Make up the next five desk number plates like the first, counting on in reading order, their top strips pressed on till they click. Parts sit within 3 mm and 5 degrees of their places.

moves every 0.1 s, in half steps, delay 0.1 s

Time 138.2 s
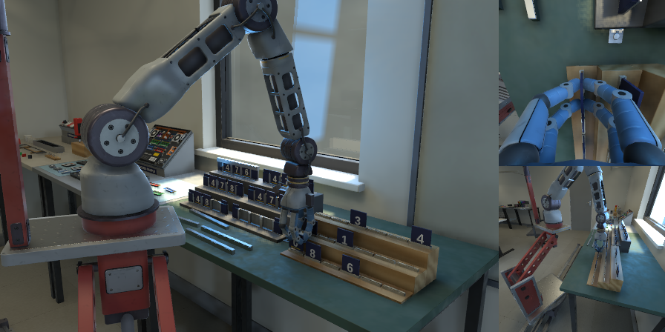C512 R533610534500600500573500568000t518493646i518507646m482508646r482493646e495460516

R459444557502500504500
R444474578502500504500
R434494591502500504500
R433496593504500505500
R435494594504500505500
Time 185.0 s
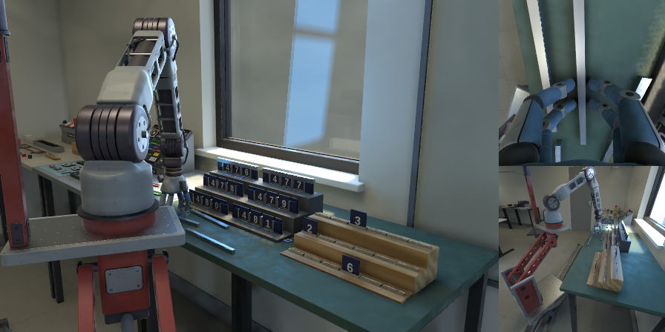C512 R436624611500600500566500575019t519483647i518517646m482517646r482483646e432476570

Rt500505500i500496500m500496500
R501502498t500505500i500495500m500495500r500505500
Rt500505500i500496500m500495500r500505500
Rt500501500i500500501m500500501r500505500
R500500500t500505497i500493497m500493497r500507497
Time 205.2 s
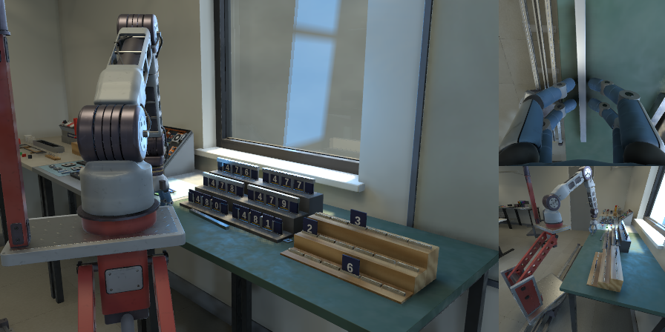C512 R419623608500600500569500573019t519483647i518518647m482518647r482483647e421474569

Rt499499500i500501500m500501500
hold
Rt500502500i500498500m500498500r500502500
Rt500505500i500495500m500495500r500505500
R500500500t500505500
Rt500505500i500495500m500495500r500505500
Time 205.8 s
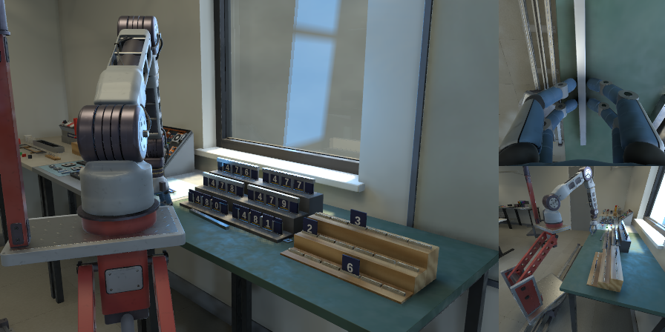C512 R419624608500600500569500573013t518486647i518515647m482515647r482485647e421475569

R501502498t500505500i500495500m500495500r500505500
Rt500501500i500499500m500499500r500501500
Rt500508496i500488495m500488495r500512495
R500500500t500516491i500476487m500476487r500523487
R500492500t500522487i500469481m500469481r500531481
R505470503t500521488m500470482r500530482
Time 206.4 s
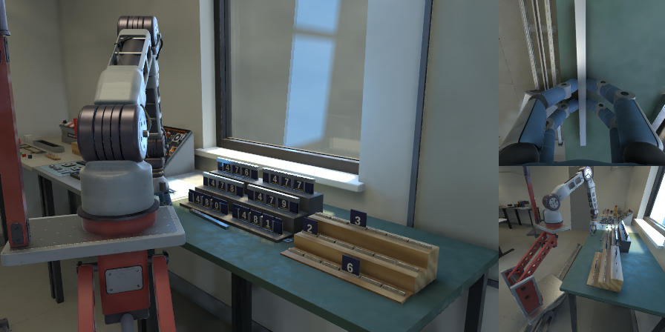C512 R419624608500600500569500573005t518490646i518511646m482511646r482490646e421474569

R514448508500502500500t500520489i500470483r500529483
R545444527502504501500
R574452544
R594462554502504504500
R596466557
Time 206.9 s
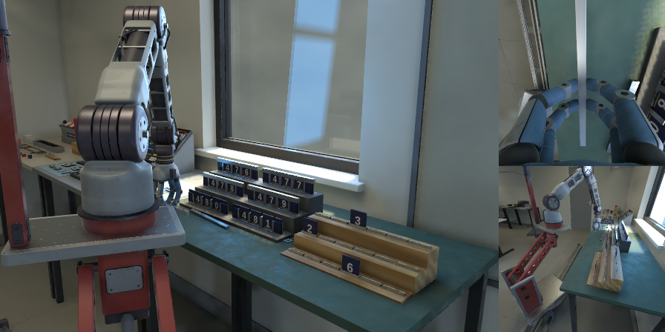C512 R430613614499600501570500571005t518490646i518511646m482511646r482490646e427469565

R598470559503504502500
R596470557503504502500
R595470555503504502500
R588474552502504501500
R567490540
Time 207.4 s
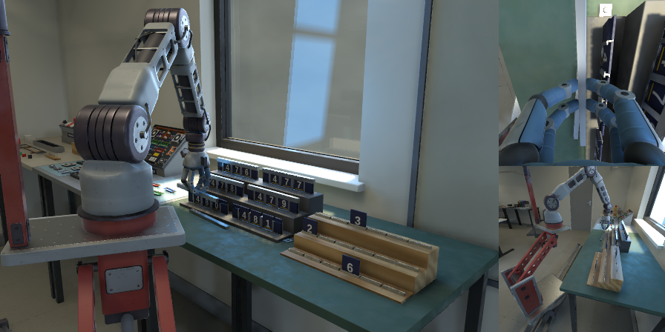C512 R457604629497600503573500568005t518490646i518511646m482511646r482490646e445471565

R543506526502502501500
R522510511
hold
R500500500501500498500
hold
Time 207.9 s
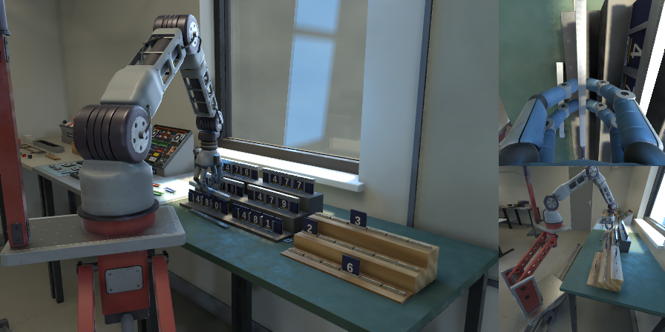C512 R463605633496600504573500568005t518490646i518511646m482511646r482490646e448474566

hold
hold
R500500500
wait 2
R499504502500498500500
R496506502
R497510501500498500500
R500510500
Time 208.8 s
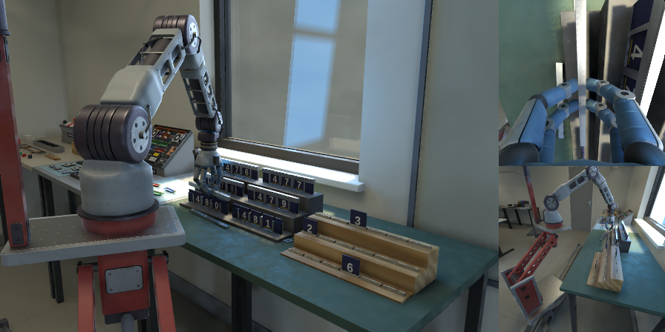C512 R463606633497600504573500568005t518490646i518511646m482511646r482490646e448475567

R500510500
R499508502
R495506504
R492504509
R493506508497500498500
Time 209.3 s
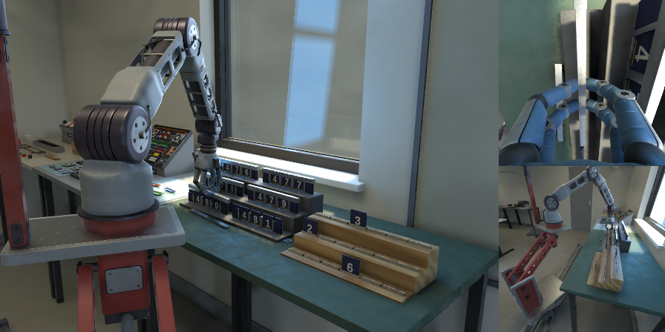C512 R462608633497600504573500569005t518490646i518511646m482511646r482490646e448477568

R497510505496500495500
R500514500494500494500
R502512497496500495500
R502510497
R501504498
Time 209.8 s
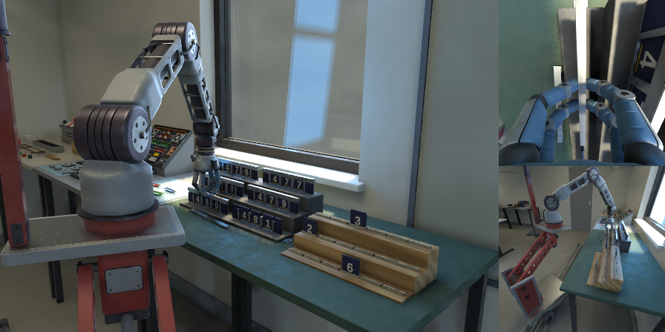C512 R461611634500600501573500569005t518490646i518511646m482511646r482490646e446479570

hold
hold
R501510498
R501520498
R501526498
R501532498
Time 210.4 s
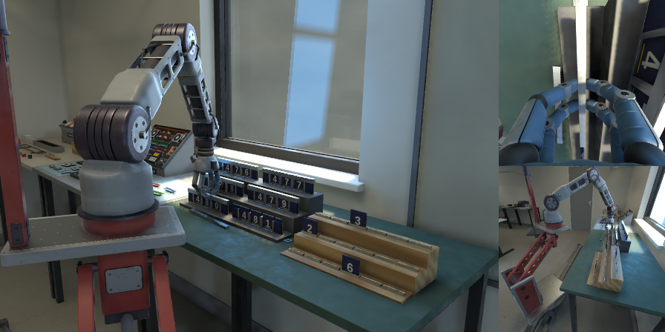C512 R461611634500600501573499569005t518490645i518511645m482510645r482490645e446480570

R502532497
R502532497
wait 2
R502518497
R502504497
R502500497
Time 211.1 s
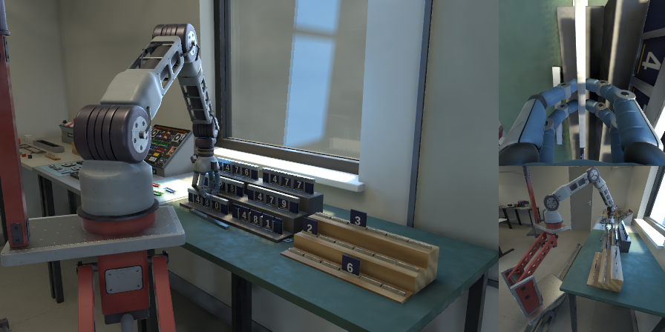C512 R461612634500600501573499569005t518490645i518510645m482510645r482489645e446480570

R502498497
hold
R502498497
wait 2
R502500497t500511495i500484493m500484493r500516493
R502502497t500499500i500499500m500499500r500501500
Ri500501500m500501500r500499500
hold
R501498498t500500499i500500499m500500499r500500499
R501492498t500499500i500500499r500499500
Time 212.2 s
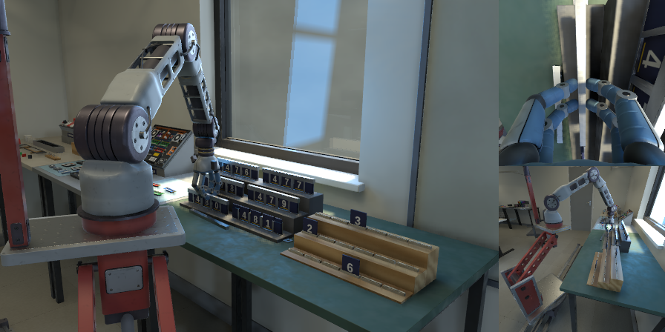C512 R462611634500600501573499569009t519488646i518513646m482513646r482487646e446480570

R501478498t500497500i500502500m500502500r500498500
R501466491i500502500m500502500r500498500
R501464463500504500500t500499500r500499500
R502474434500506500500t500499500i500502500m500502500r500498500
R504500416498508499500t500498501i500502501m500502501r500498501
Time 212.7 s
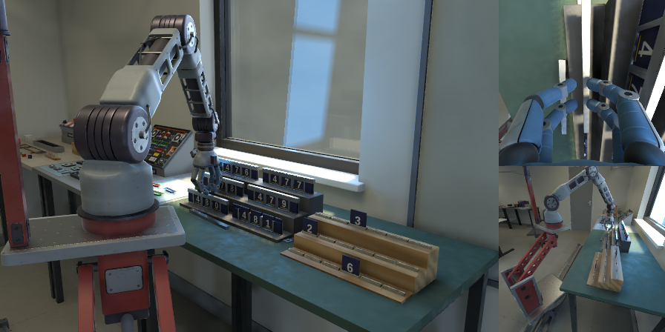C512 R462605629500600501574499568014t519485646i518515646m482515645r482485646e446474567

R503528413497508501500i500502501m500502501r500498501
R503550418499508502500t500498501m500502501r500498501
R504554430500508500500i500501500
R504548451
R502536473500504500500
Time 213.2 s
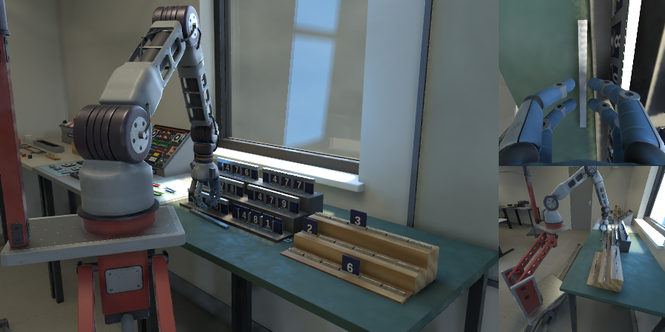C512 R463614609500600500578500562019t519483647i518517647m482517647r482483647e449469563

R500520488500502500500
hold
hold
hold
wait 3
R499510502
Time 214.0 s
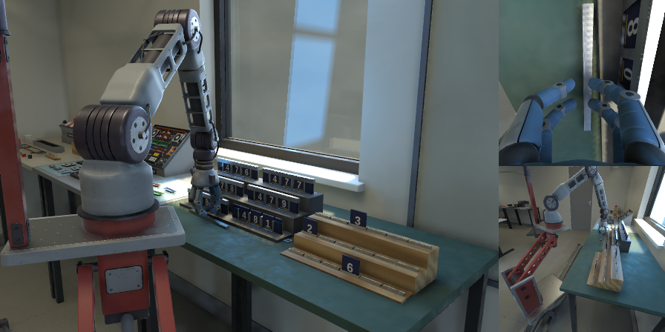C512 R463617607500600500579500562019t519482647i518518646m482517647r482483647e450471564

R496520502
R496524502
R497520501
R500514500
hold
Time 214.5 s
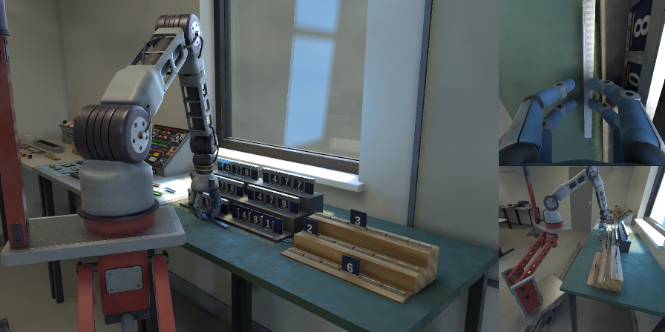C512 R462621607500600500579500562018t519482647i518517646m482517646r482483647e450474566

Ri500501501m500502501
hold
Ri500502501
R495506497m500503501
R492504493m500503502
R489504491i500502502
R489506491
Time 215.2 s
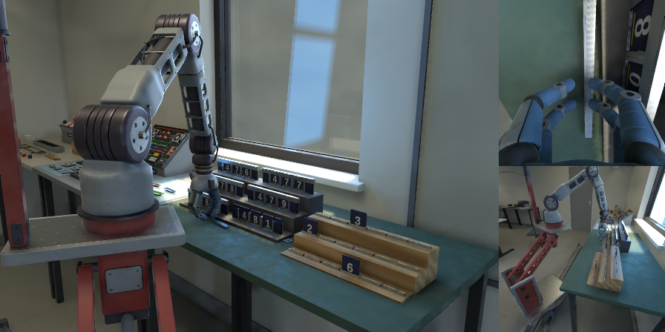C512 R462621607501600501579499562020t519482647i518519646m482518646r482483647e449474566

R487506490
R488508488i500498500m500498500
R488508488i500497499m500497499
R490508489i500496499m500496499
R488508488i500495499m500495499
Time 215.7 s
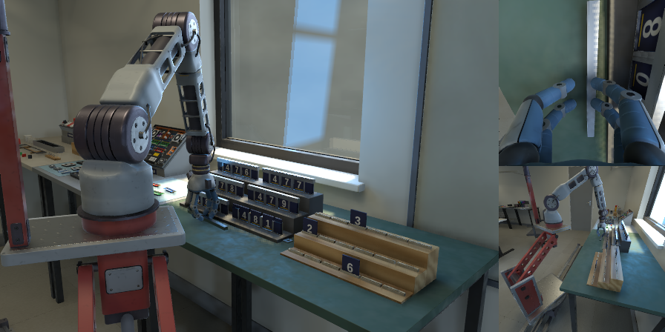C512 R459621605501600501579499562023t519482647i518521648m482521648r482483647e448473565

R490506489
R488506488i500495499m500496499
R490506489m500496499
hold
Rm500498500
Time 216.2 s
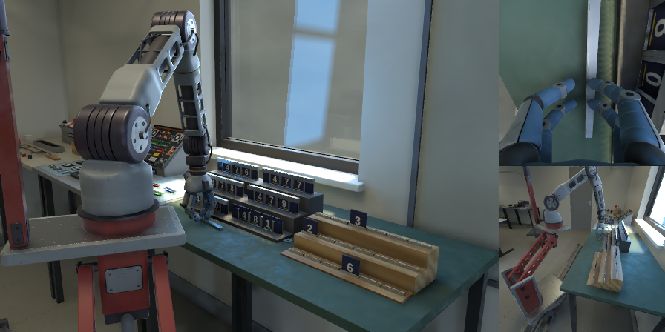C512 R457621603501600501579499562018t519482647i518517646m482517646r482483647e447472565

hold
Ri500499500m500500501
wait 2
R500500500499502502500i500500501m500501501
R502496501499504502500
R504496505i500501500
R508498507i500501500m500501500
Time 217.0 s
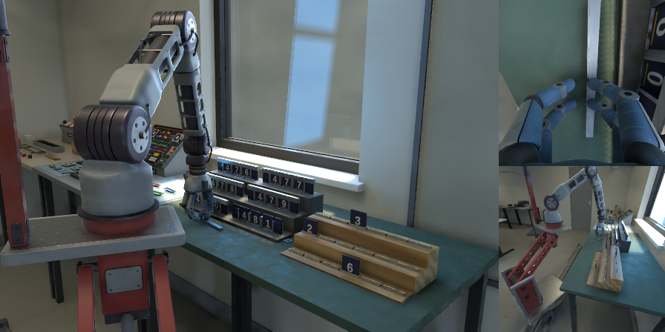C512 R457621603500600500580500560018t519482647i518517647m482517647r482483647e447472565

R506504506
R502506504i500501500
R502506504
R505504503
R507504504
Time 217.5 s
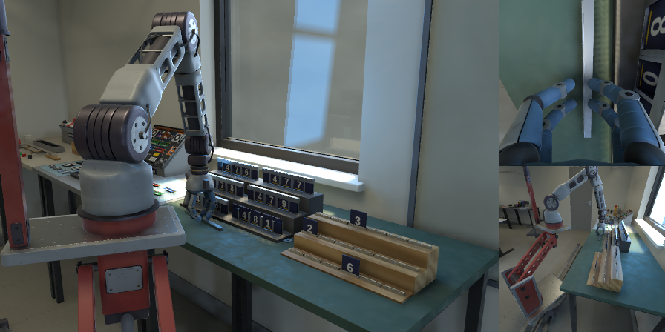C512 R458621604500600500580500560018t519482647i518516646m482516646r482483647e448473566

R506504506i500503501m500503501
R504506505i500503501
R503508502
R503508502i500501500m500501500
R505508503
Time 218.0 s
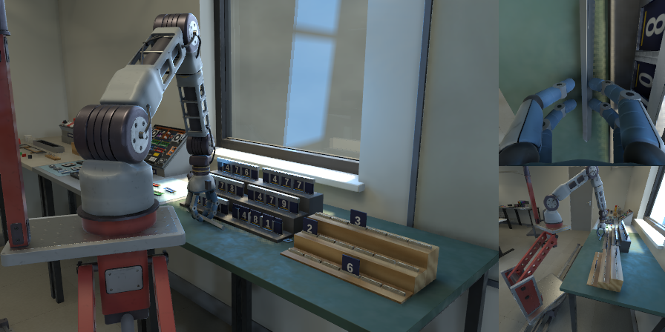C512 R459622606500600500580500560020t519482647i518519647m482519647r482483647e448474566

R505508503
R507506504
R506502506i500499500m500499500
R506500506
hold
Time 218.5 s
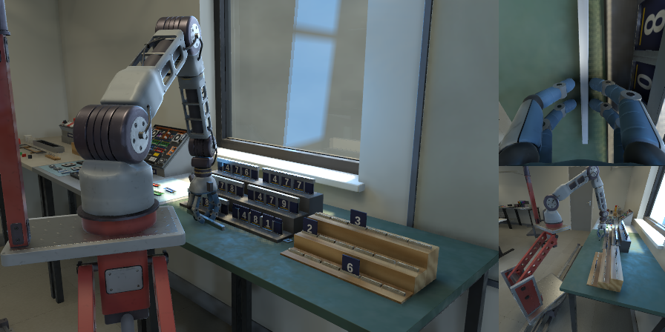C512 R461623607500600500580500560020t519482647i518519647m482519647r482483647e450476567

Ri500499500m500499500
hold
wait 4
R501502498t500504500i500496500m500496500r500503500
R503502499t500505500i500495500m500495500r500505500
Rt500505500i500495500m500495500r500505500
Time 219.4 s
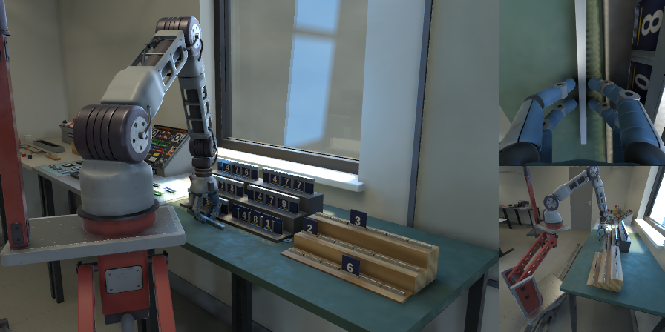C512 R461624607500600500580500560016t519484647i518516647m482516647r482484647e450476567

Rt500505500i500495500m500495500r500505500
R500502500t500505500i500495500m500495500r500505500
Rt500501500i500499500m500499500r500501500
R500498500t500509495i500487494m500487494r500512494
R500492500t500517491i500476487m500476487r500524487
R504470498t500523487i500468481m500468481r500531481
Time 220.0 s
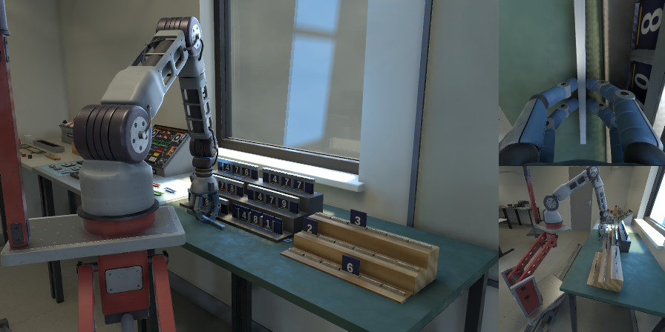C512 R462623607500600500580500560007t519489646i518512647m482512647r482489646e450475567

R514448492r500530482
R546438478502498501500t500521489
R577446465502496501500m500470482r500529483
R597454455502494501500
R600460453502494501500
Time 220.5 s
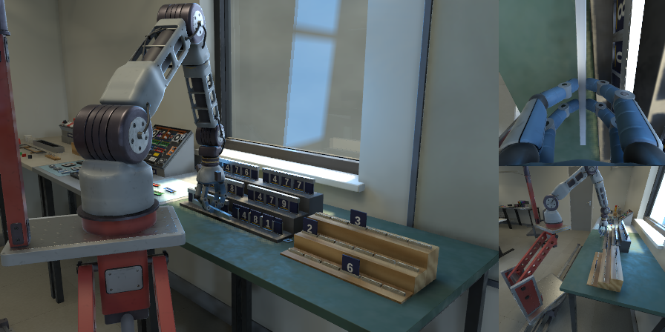C512 R470612603499600501579500561005t519490646i518511646m482511646r482490646e454467559

R603464452502494504500
R604468450502492504500
R601478451502492501500
R594486456502494501500
R573502467502496501500
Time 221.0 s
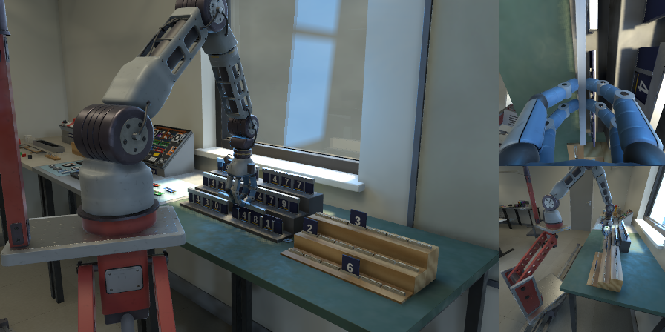C512 R496604590497600503575500566005t519490646i518511646m482511646r482490646e469461546

R548512478
R521512489
hold
hold
hold
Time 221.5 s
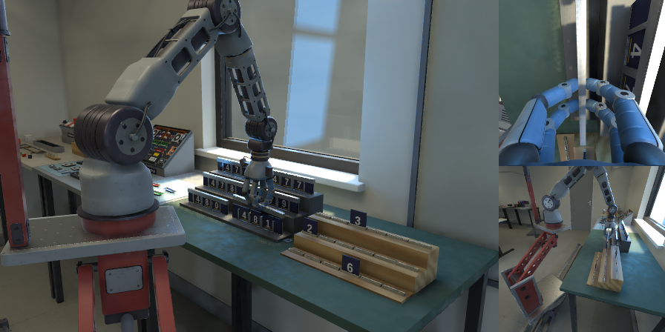C512 R507605585496600504574500568005t519490646i518511646m482511646r482490646e477463543

R500500500
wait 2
R500504500500498500500
R500506500500496500500
R500510500
R500510500
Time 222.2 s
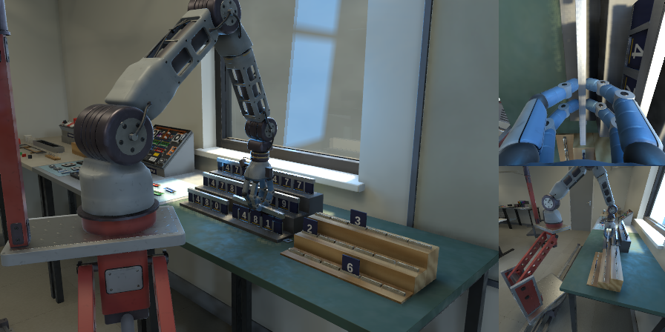C512 R507606585496600504573500569005t519490646i518511646m482511646r482490646e477463543

R500510500
R499506502
R496504507
R492504509
R493508508498500496500
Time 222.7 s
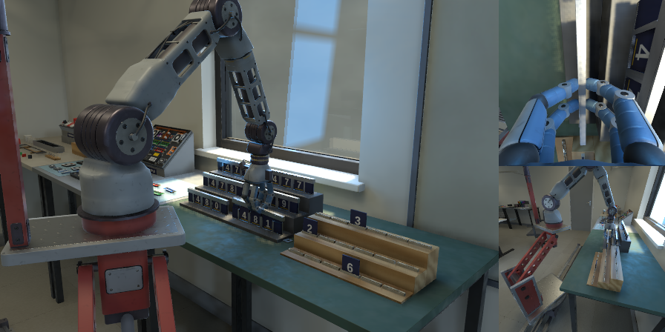C512 R506608586496600504573500569005t519490646i518511646m482511646r482490646e477465545

R496510502496500495500
R499514502496500495500
R500514500496500495500
R500510500
hold
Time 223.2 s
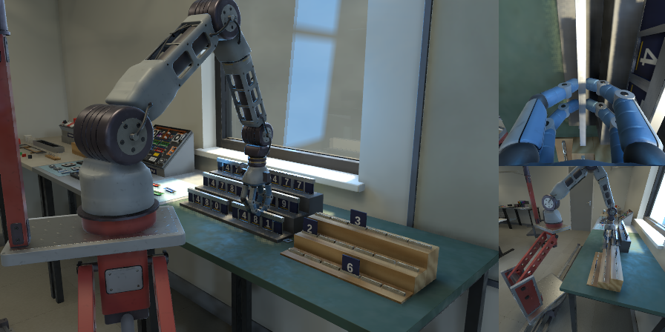C512 R506611586500600501573500569005t519490646i518511646m482511646r482490646e476467547

hold
hold
R500512500
R500520500
R500526500
R500532500
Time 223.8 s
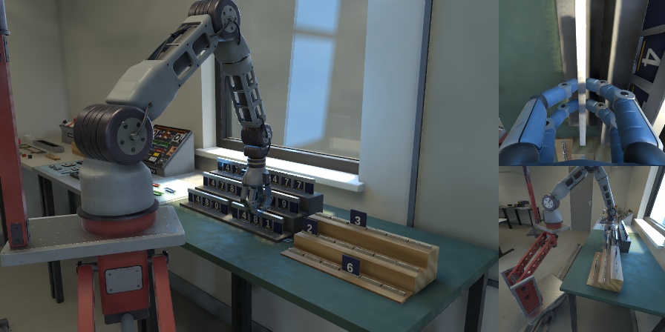C512 R506611586500600501573499569005t519490646i518511646m482510645r482489645e477467547

R500532500
R500532500
hold
hold
R498516499
R498504499
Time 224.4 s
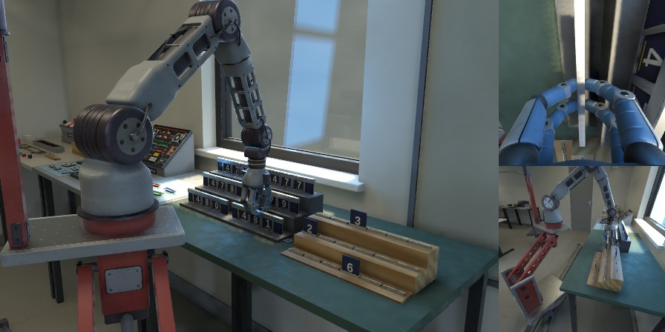C512 R506612586500600501573499569005t519489646i518510645m482509644r482489645e477468548

R498500499
R498496499
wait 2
R500500500t500517491i500477488m500477488r500524488
Rt500506498i500492497m500492497r500508497
Rt500499500i500500501m500500501r500500501
Ri500501500m500501500r500499500
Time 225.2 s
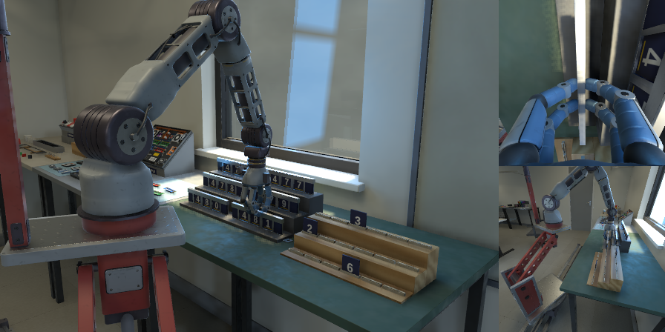C512 R506611586500600501573499569007t519488647i518511646m482511646r482488646e476467547

R500498500t500500499
R500494500t500500499i500500499m500500499r500500499
R500476500t500497499i500502499m500502499r500498499
R498458499500498500500t500492500i500507500m500507500r500493500
R491436499498492499500t500490500i500511500m500512500r500489500
R482426499499486497500t500489501i500513501m500513501r500487501
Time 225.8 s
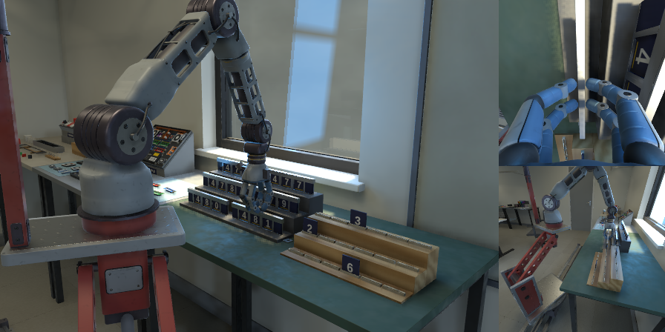C512 R506607586500600501572499569015t519484646i518515645m482514645r482484645e475464545

R470434496500476496500t500489501i500512501m500513501r500487501
R461452495499468495500t500489501i500512501m500512501r500488501
R455462497499464495500t500489500i500512500m500512500r500488500
R455464497500464493500t500489500i500512500m500512500r500488500
R455466494500464493500t500489500i500512500m500512500r500488500
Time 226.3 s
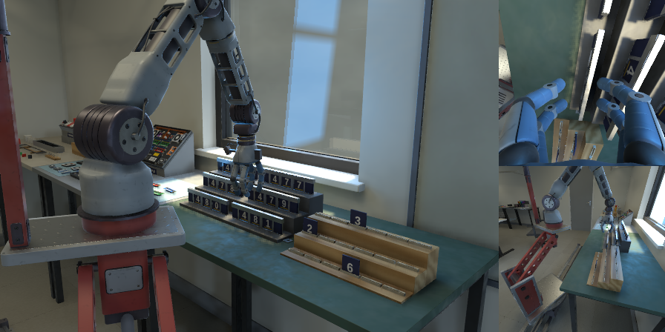C512 R498592585504600501555497583051t519466647i518533647m482533647r482466647e465452539

R454468496500462493500t500489500i500512500m500512500r500488500
R456466495499462495500t500489500i500512500m500512500r500488500
R456464495499464495500t500489500i500511500m500512500r500488500
R456466495500464493500t500489500i500511500m500511500r500488500
R454466496500464493500t500490500i500511500m500511500r500489500
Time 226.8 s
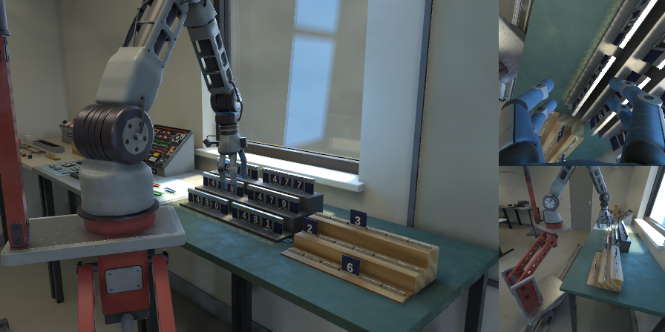C512 R486582584511599503522495597090t519446647i518553647m482553647r482446647e452443532

R455466497499464495500t500490500i500512500m500511500r500489500
R456466495499464495500t500489500i500512500m500511500r500489500
R456466495501464494500t500489499i500511499m500511499r500489499
R456466495501464494500t500492500i500508500m500508500r500493500
R456466495500464493500t500496500i500504500r500497500
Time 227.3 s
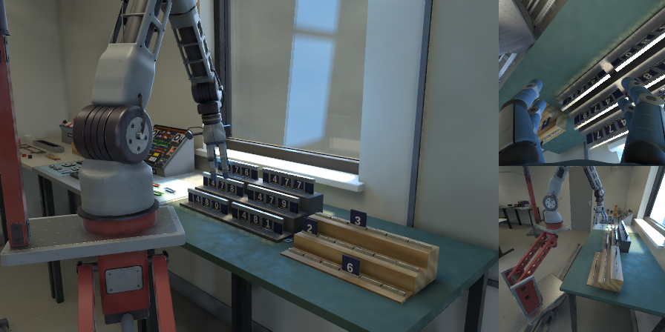C512 R476574583515599507493494600123t519430647i518570647m482569647r482429647e444438525

R455466497499462495500t500499500
R455466494499462495500
R456466495500464493500
R456466495500464493500
R456466495499464495500
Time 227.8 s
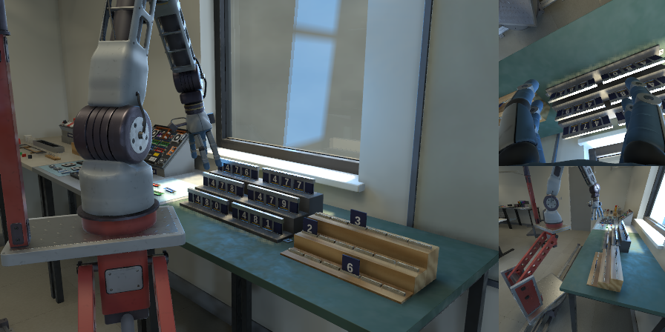C512 R465565582518598512461496592126t519426647i518574647m482574647r482426647e436432515

R456466495499464495500
R458468496500466493500
R467474497500472496500
R476482497499480497500
R488490497
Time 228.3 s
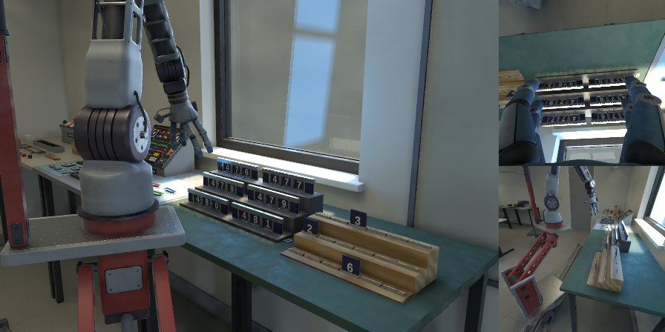C512 R454557581519597517434500575126t519426647i518574647m482574647r482426647e430429504

hold
hold
hold
hold
hold
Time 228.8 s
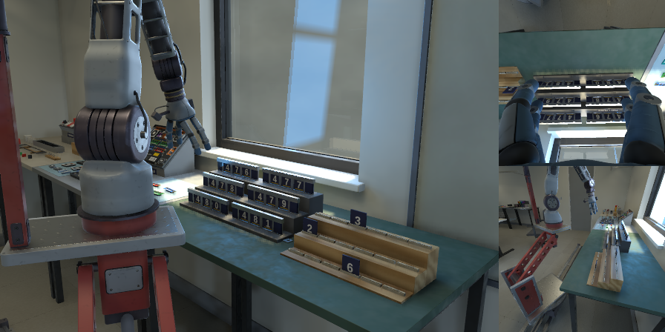C512 R453556581519597517432500574126t519426647i518574647m482574647r482426647e430429504

hold
hold
hold
hold
hold
